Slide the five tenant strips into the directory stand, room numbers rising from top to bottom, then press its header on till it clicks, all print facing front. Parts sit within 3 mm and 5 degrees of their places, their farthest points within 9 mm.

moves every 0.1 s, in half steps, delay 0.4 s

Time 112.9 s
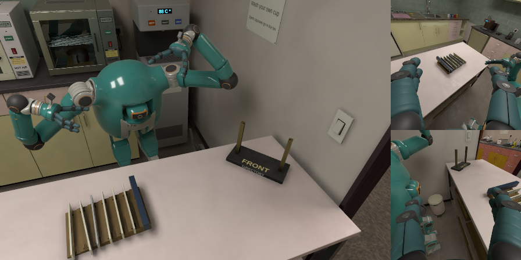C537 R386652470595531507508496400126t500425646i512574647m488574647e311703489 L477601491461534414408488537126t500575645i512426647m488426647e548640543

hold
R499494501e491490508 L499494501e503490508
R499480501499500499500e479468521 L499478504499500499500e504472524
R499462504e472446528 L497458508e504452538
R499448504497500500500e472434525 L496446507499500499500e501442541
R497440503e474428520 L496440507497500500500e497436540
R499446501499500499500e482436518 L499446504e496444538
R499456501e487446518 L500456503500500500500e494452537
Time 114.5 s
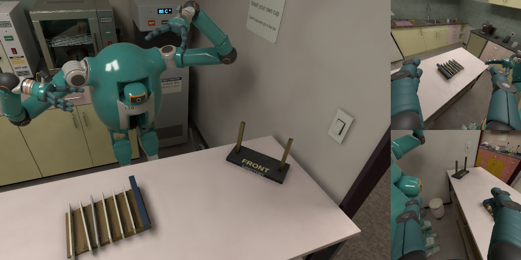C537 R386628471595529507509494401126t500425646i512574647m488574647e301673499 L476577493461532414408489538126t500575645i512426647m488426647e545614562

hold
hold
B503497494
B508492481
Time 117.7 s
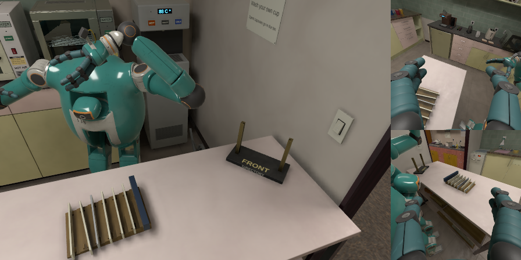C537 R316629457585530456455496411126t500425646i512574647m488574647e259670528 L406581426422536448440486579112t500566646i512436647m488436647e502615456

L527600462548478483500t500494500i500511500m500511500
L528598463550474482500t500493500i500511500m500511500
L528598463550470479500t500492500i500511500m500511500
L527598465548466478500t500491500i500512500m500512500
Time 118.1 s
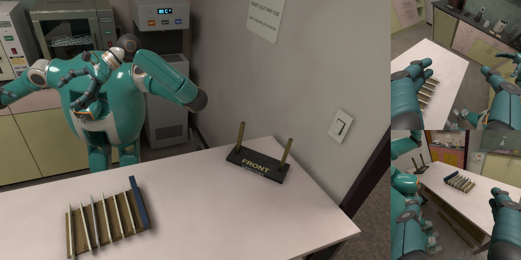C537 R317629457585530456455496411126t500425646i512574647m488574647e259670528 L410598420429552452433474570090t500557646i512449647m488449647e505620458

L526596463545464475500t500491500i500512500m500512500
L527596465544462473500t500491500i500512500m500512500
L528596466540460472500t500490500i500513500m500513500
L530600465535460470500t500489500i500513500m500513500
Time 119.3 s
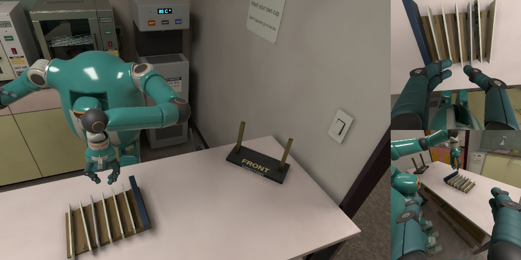C537 R316629457585530456455496411126t500425646i512574647m488574647e259670528 L431666397498600497404497472019t500521646i512485647m488485647e489625446

L507526493501494496500t500491497i500505498m500505498
L504510496
Lt500504503i500495502m500495502
Lt500507504
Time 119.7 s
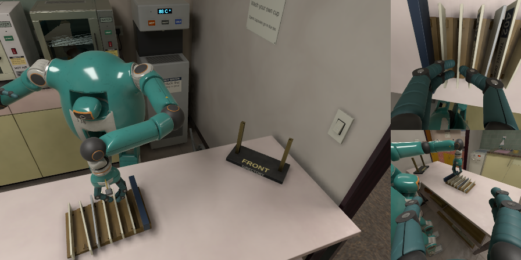C537 R317629457585530456455496411126t500425646i512574647m488574647e259670528 L437682392510599505409511460007t500514644i512490645m488490645e484630443

hold
hold
L497510500t500503500i500497500m500497500
L496522499500502503500
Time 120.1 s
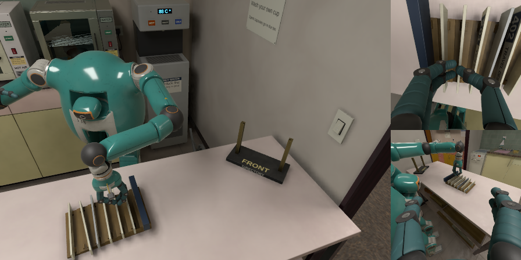C537 R317629457585530456455496411126t500425646i512574647m488574647e259670528 L438684392511599505410512458002t500510643i512491645m488491645e483632443

L494534497499502504500i500498500m500498500
L497540497
L499536499499500501500
L500526500
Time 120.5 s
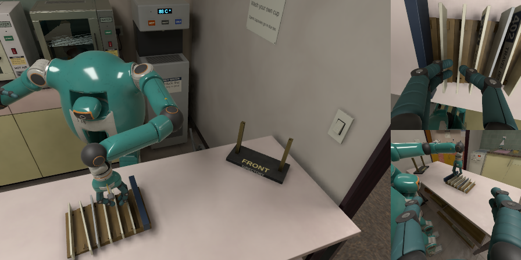C537 R316629457585530456455496411126t500425646i512574647m488574647e259670528 L438686392511599505410512459012t500515645i512486646m488486646e483632443

L499514501
hold
hold
hold
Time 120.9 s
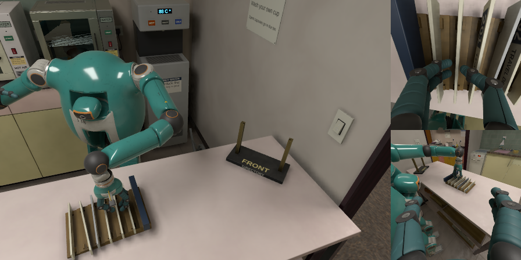C537 R317629457585530456455496411126t500425646i512574647m488574647e259670528 L437693391509600504409510459014t500516645i512485646m488485646e483636443

Lt500496500i500504500m500504500
hold
Lt500496500i500504500m500504500
Lt500496500i500505500m500505500
Lt500496500
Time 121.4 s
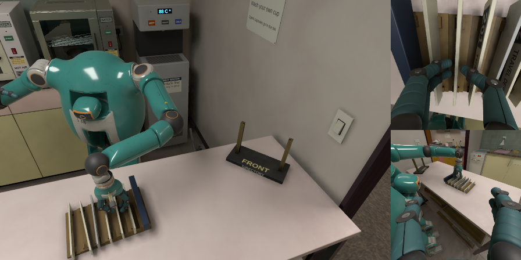C537 R316629457585530456455496411126t500425646i512574647m488574647e259670528 L437695391509600504409510459014t500516645i512485646m488485646e483637443

Lt500498500i500505500m500505500
Lt500497499i500503499m500503499
Lt500488494i500509496m500509496
Lt500480489i500515492m500514492
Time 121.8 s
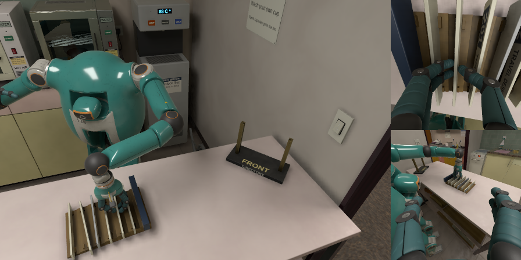C537 R316629457585530456455496411126t500425646i512574647m488574647e259670528 L437695391509600504409510459005t500512645i512489646m488489646e483637443

Lt500478488i500516492m500516492
L500494500t500478488i500516492m500516492
L500486500
L501472499
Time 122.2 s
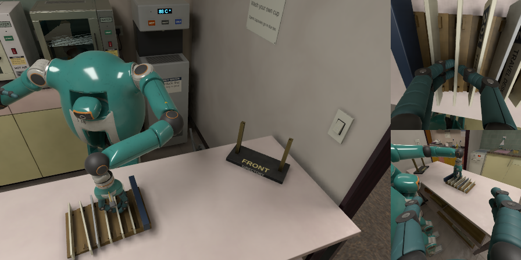C537 R317629457585530456455496411126t500425646i512574647m488574647e259670528 L437695391509600504409510459002t500511645i512492647m488492647e483637443

L503454500
L520438506497492500500
L547432516493480501500
L569434524484470501500
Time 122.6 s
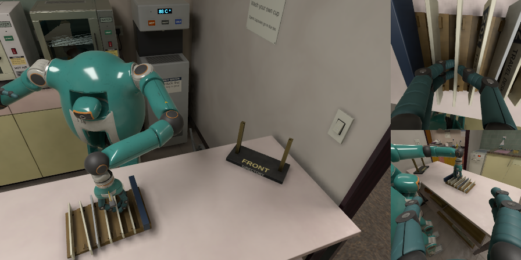C537 R316629457585530456455496411126t500425646i512574647m488574647e259670528 L437693391509600504409510459000t500510645i512492646m488492646e483636443

L583442533473460501500
L588452537466454503500
L585458537465450504500
L582464537463448506500
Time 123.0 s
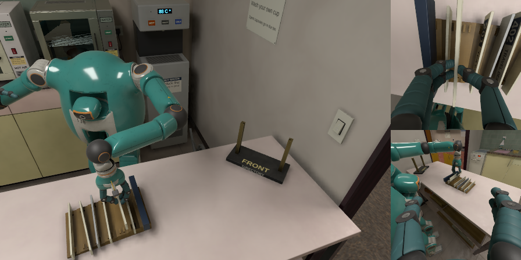C537 R316629457585530456455496411126t500425646i512574647m488574647e259670528 L442681393508600502412508453000t500510645i512492646m488492646e489630446

L579468534463446506500
L579470534469444508500
L579470534473442513500
L581472536477438514500
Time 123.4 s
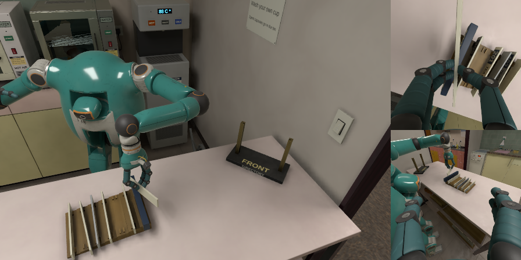C537 R317629457585530456455496411126t500425646i512574647m488574647e259670528 L461670400509598481433492426000t500510645i512492646m488492646e509624462

L579474537483436517500
L578476536486436520500
L578476536487436521500
L576478537487438521500
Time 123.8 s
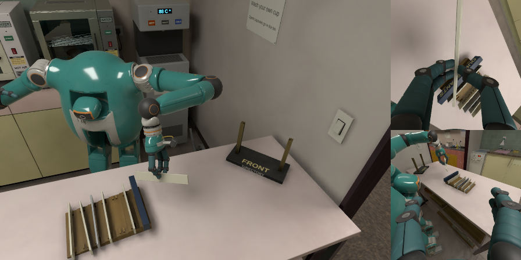C537 R317629457585530456455496411126t500425646i512574647m488574647e259670528 L478663407516591462470468410000t500510645i512492646m488492646e521616482

L576478537484436521500
L575480536484436521500
L573480537484436521500
L575482538484436521500
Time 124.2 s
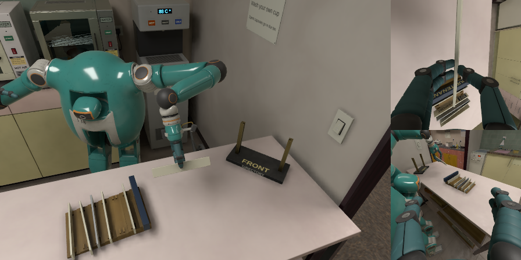C537 R317629457585530456455496411126t500425646i512574647m488574647e259670528 L496657415523589460519456412000t500510645i512492646m488492646e525607500

L576482540484438521500e483466562
L575482541482438521500e483474557
L575482541482436521500
L576484543483438520500
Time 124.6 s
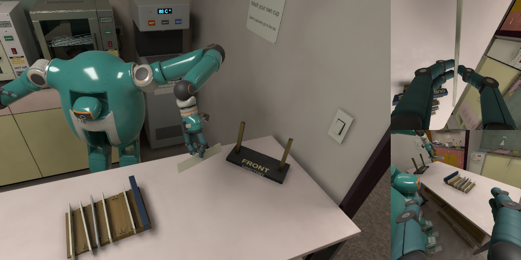C537 R317629457585530456455496411126t500425646i512574647m488574647e259670528 L512653424527588461564453439000t500510645i512492646m488492646e523596515

L578486544483438520500
L579486548484438521500
L580486550487440524500
L582486548494442528500
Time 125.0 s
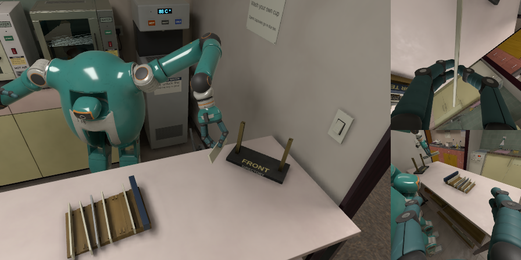C537 R317629457585530456455496411126t500425646i512574647m488574647e259670528 L529649433531588463590461483000t500510645i512492646m488492646e519589528

L582488548500444534500
L583492550506446537500e516518482
L586494553510450538500
L585496551508454537500
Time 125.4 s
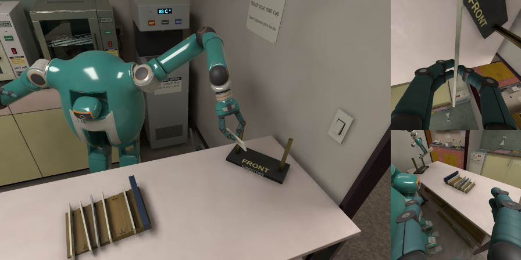C537 R316629457585530456455496411126t500425646i512574647m488574647e259670529 L546646443532589467593478530000t500510645i512492646m488492646e515585536

L582500551508460531500
L572504550508468525500
L559508543506474517500
L545510531503482508500
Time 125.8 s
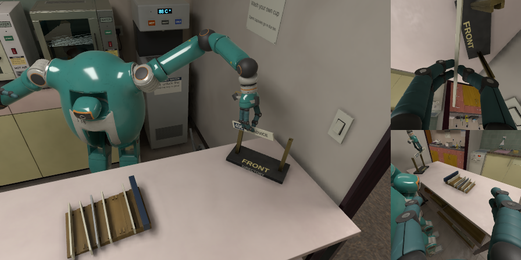C537 R316629457585530456455496411126t500425646i512574647m488574647e259670529 L563644455516597480576501565000t500510645i512492646m488492646e518588532

L530508521501488501500
L516506510
hold
L501500501
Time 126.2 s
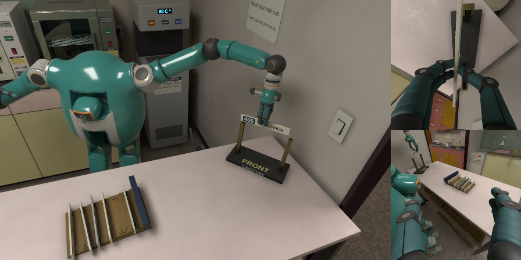C537 R317629457585530456455496411126t500425646i512574647m488574647e259670528 L578645465499599486556512582000t500510645i512492646m488492646e523594522

hold
hold
hold
L500506494501500501500
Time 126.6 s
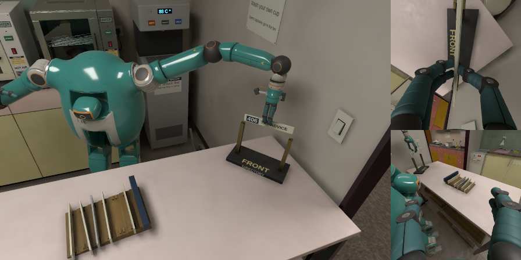C537 R316629457585530456455496411126t500425646i512574647m488574647e259670528 L582647468499599487552512585000t500510645i512492646m488492646e523596520

L500514489503500500500
L500520492
L500520497
L496514504
L491512506
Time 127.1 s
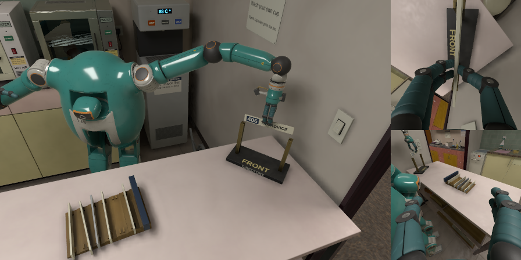C537 R316629457585530456455496411126t500425646i512574647m488574647e259670528 L582648468499599487552512585000t500510645i512492646m488492646e523596520

L494512503501500501500
L500518500501500504500
L503526500504500507500
L504532499506500509500
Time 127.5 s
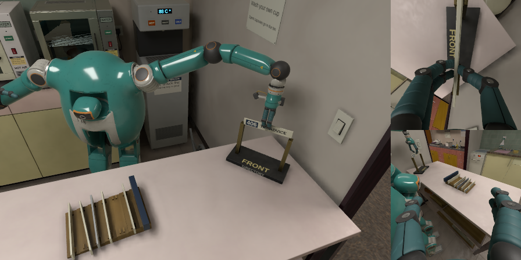C537 R317629457585530456455496411126t500425646i512574647m488574647e259670528 L582651467499599488552511585000t500510645i512492646m488492646e524596520

L503540500504500507500
L500552500
L500566500
L500578503
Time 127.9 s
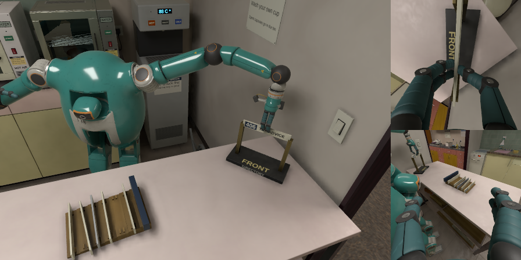C537 R317629457585530456455496411126t500425646i512574647m488574647e259670528 L582656467496599490551511585000t500510645i512492646m488492646e524598518

L500586503
L500588503
L500584503
L500578503t500480489i500517491
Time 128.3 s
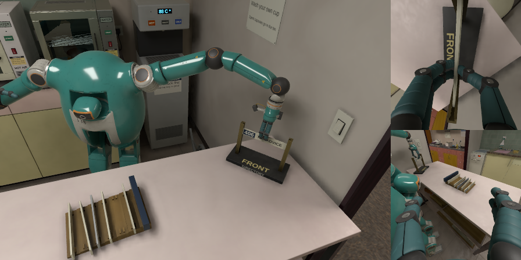C537 R316629457585530456455496411126t500425646i512574647m488574647e259670528 L582669467493599491551511585000t500510645i512492646m488492646e525601515

L499564504
L499548504
L499532504
L499520504
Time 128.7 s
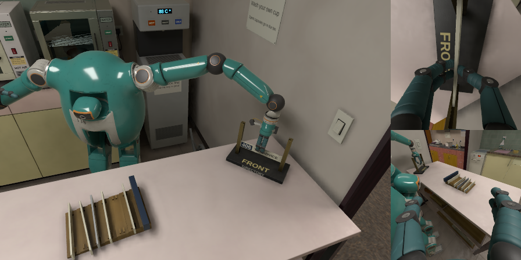C537 R316629457585530456455496411126t500425646i512574647m488574647e259670529 L582687467493599491551511585000t500509644i512492646m488492646e527605512

hold
hold
hold
Lt500485492i500513494m500513494
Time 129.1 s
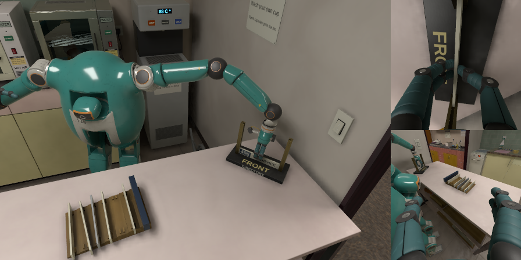C537 R317629457585530456455496411126t500425646i512574647m488574647e259670528 L582697466494599491551511585000t500509644i512492646m488492646e528610509

Lt500495498i500505498m500504498
Lt500501500i500499500m500499500
Lt500502500i500498500m500498500
Lt500503500i500498500m500498500
hold
Lt500501500
L500490500
L500480497i500501499
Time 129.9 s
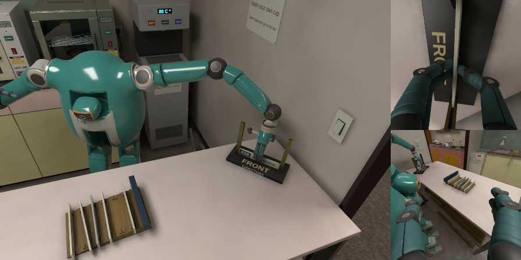C537 R316629457585530456455497411126t500425646i512574647m488574647e259670528 L582697467494599491551511585004t500511644i512489647m488489646e528610509

L496466487
L486456475499502499500
L469454449497506494500i500499500m500499500
L455458426497508489500t500501501i500498501
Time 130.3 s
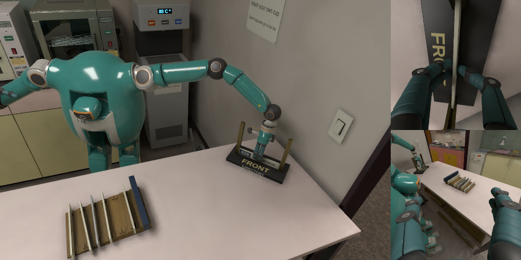C537 R317629457585530456455496411126t500425646i512574647m488574647e259670528 L582696467494599491551511585007t500512644i512488647m488488646e528610509

L444464409494510483500t500502501
L435468404489510477500m500499500
L428474402485512473500i500499500
L424478406482514473500i500499500
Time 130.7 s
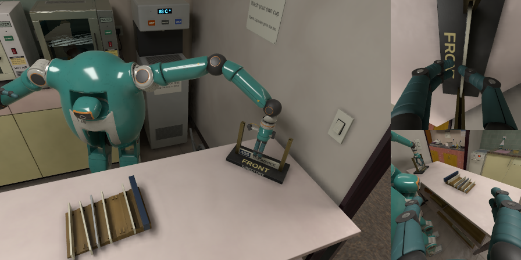C537 R317629457585530456455496411126t500425646i512574647m488574647e259670528 L579688461495599490553511584007t500512644i512489646m488488646e527606511

L421482409482514476500
L418486409483514477500
L414488411486516483500
L413490415492516489500
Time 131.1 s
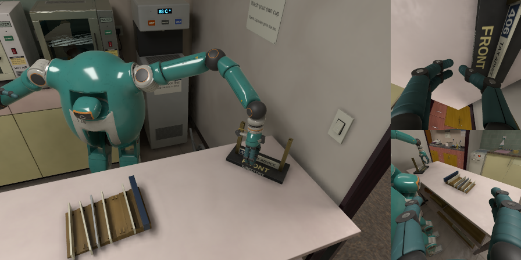C537 R317629457585530456455496411126t500425646i512574647m488574647e259670528 L566681441511598484561506579010t500514645i512487646m488487646e526601513

L411490419496514493500
L407492421500512497500e497532435
L403494428501512499500e490528428
L398494429500514500500e485526425
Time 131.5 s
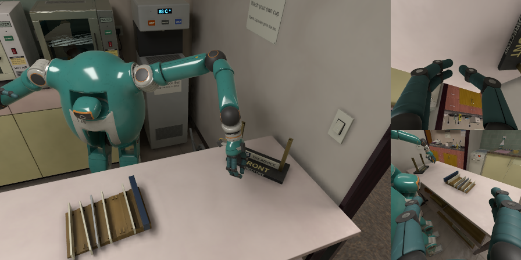C537 R316629457585530456455496411126t500425646i512574647m488574647e259670528 L548677421525592470570504571010t500514645i512486646m488487646e526603510

L396498437500512500500
L394496442501510499500
L390502446503510500500
L387500449501510501500
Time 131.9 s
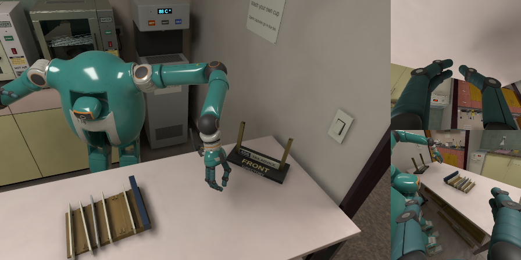C537 R317629457585530456455496411126t500425646i512574647m488574647e259670528 L528675404525591467577502564010t500514645i512486646m488486646e525610496

L386502456503508503500
L386504461503506503500
L383506467501506504500e446514432
L381508471504506504500e441510432
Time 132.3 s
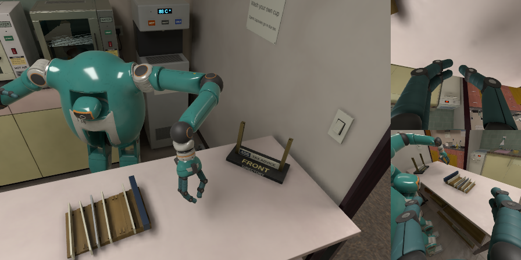C537 R317629457585530456455496411126t500425646i512574647m488574647e259670529 L505675390522591466582501557010t500514645i512486646m488486646e520616479

L381510474513504504500
L381514480523502506500
L381510483528502506500
L380514487531502503500
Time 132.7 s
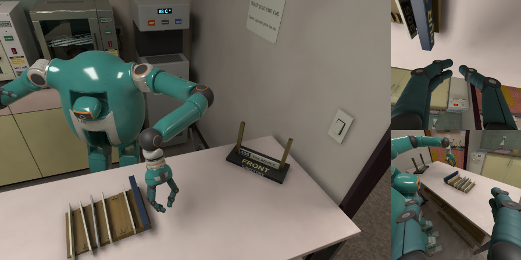C537 R317629457585530456455496411126t500425646i512574647m488574647e259670529 L479675381518592467585502553010t500514645i512486646m488486646e510621463

L380520493531502500500
L383522495530500499500
L390526500524500499500
L401528503517500497500
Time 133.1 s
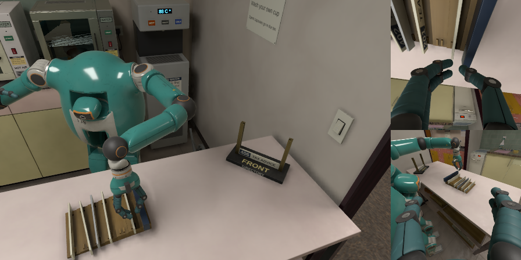C537 R317629457585530456455496411126t500425646i512574647m488574647e259670528 L453678377514597481586498551010t500514645i512486646m488486646e491624447

L421528503511500497500
L441524503
L463520503501500499500
L479514501
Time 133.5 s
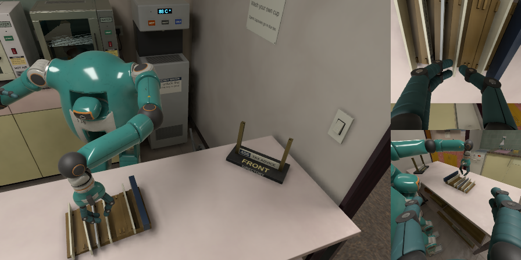C537 R316629457585530456455496411126t500425646i512574647m488574647e258670528 L427683376514599503586487549010t500514645i512486646m488486646e462627436

L489508500
hold
hold
hold
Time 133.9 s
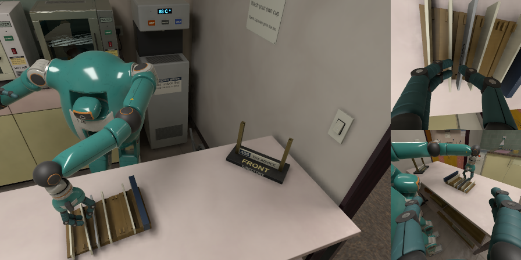C537 R316629457585530456455496411126t500425646i512574647m488574647e258670528 L413688377515598509586482548010t500514645i512486646m488486646e445629435

hold
L500508500499500501500
L499518501499500504500
L500530503
L499536501
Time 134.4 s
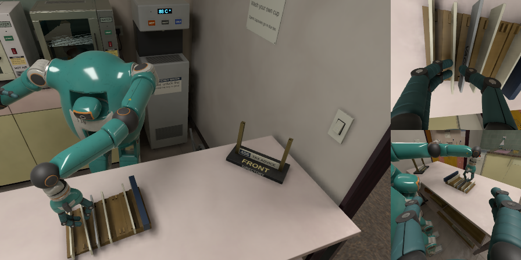C537 R317629457585530456455496411126t500425646i512574647m488574647e259670528 L412689377515598509586482548010t500514645i512486646m488486646e443630435

L499532501
L499522501499500501500
L500512500
hold
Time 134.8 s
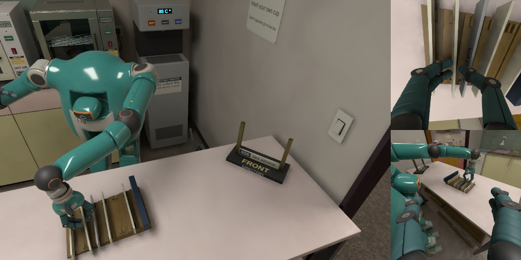C537 R317629457585530456455496411126t500425646i512574647m488574647e259670528 L412694377514599508586484548010t500514645i512486646m488486646e445632435

hold
hold
Lt500495500i500505500m500504500
hold
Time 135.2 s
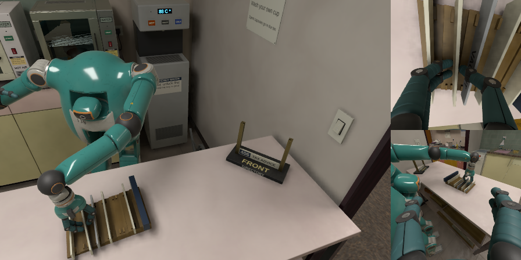C537 R317629457585530456455496411126t500425646i512574647m488574647e259670528 L412698377513599507586485548010t500514645i512486646m488486646e445635435

Lt500495500i500505500m500505500
Lt500501500i500502500m500505500
Lt500498499m500501499
Lt500489495i500508497m500506497
Lt500481490i500514493m500512494
Lt500476487i500518491m500516492
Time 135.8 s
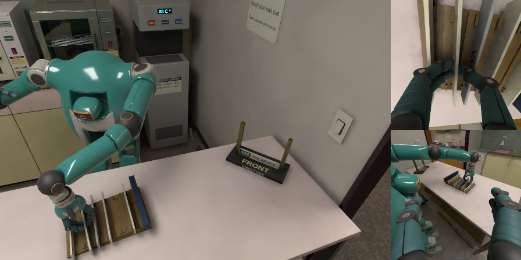C537 R317629457585530456455496411126t500425646i512574647m488574647e259670528 L412698377513599507586485548004t500511646i512490647m488490647e445635435

L500494500m500516492
L500484500t500478488
L503466500
L510444501
L531434503500506500500
L557424506499512501500
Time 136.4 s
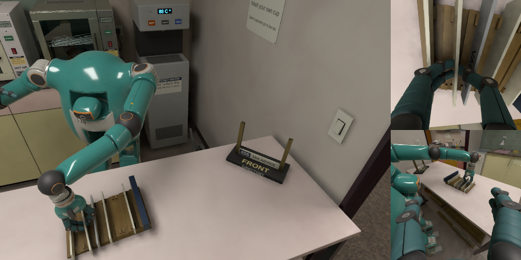C537 R317629457585530456455496411126t500425646i512574647m488574647e259670528 L412698377513599507586485548001t500509645i512491646m488491646e445635435

L581426510492518503500
L599432517484526504500
L609442522479532501500
L612448524473536499500
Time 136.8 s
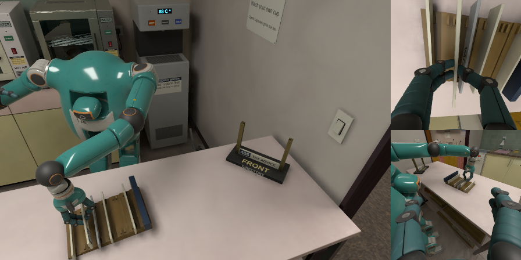C537 R316629457585530456455496411126t500425646i512574647m488574647e259670528 L415687378513599506587485546000t500509645i512491646m488491646e450629435

L609456527472538491500
L610462531473540484500
L610464531479544482500
L610468534489546477500
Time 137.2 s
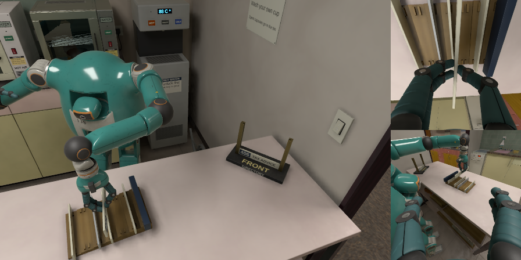C537 R317629457585530456455496411126t500425646i512574647m488574647e259670528 L435672381512599492595491531000t500509645i512491646m488491646e478621440

L610472534499546473500
L609474536506548472500
L606474538511550472500
L605476543514550469500
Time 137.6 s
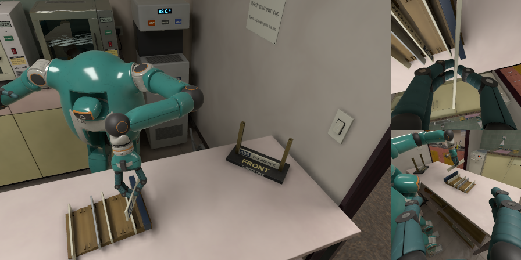C537 R316629457585530456455496411126t500425646i512574647m488574647e259670528 L460663387515594468599485503000t500509645i512491646m488491646e504616457

L605478543516550470500
L605480546517550472500
L602482548518550470500
L599482551518550470500
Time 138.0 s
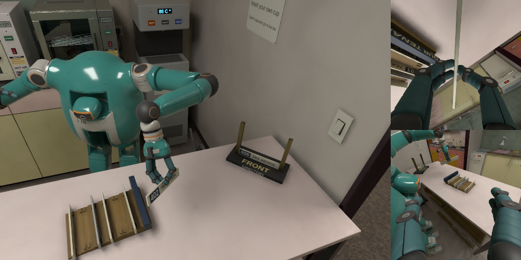C537 R316629457585530456455496411126t500425646i512574647m488574647e259670528 L484657395521591464588466468000t500509645i512491646m488491646e516611475

L597484555520550472500
L599486560523550472500
L597486561524550473500
L597486564524548476500
